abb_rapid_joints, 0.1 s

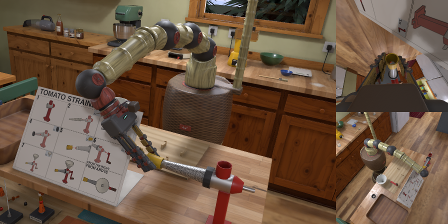R joints 7 67 6 35 38 88 81, 826 79 162, -16 63 -76, -98 1 21, 37. Torso joints 250. Base. Camera 1537 370 641, -87 -31 -39, -37 93 9
MoveAbsJ [6.6,67.4,6.2,35.0,37.6,88.4,81.2], vmax, fine, tool0;
g_MoveTo 37.1;
Set_torso [250.4];
Set_base [0.0,0.0,0.0];

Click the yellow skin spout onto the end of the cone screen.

MoveAbsJ [5.9,67.3,6.3,35.2,37.8,87.9,81.6], vmax, fine, tool0;
g_MoveTo 0.0;
Set_base [-0.1,-0.1,0.0];
